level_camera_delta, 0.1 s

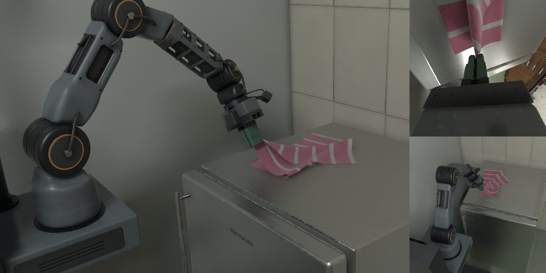R 90 460 1218, 35 88 -33, 63 -48 -61, 3. Camera 1385, -3 34 94, 100 9 0

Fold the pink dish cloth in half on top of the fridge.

R494519505499500499503
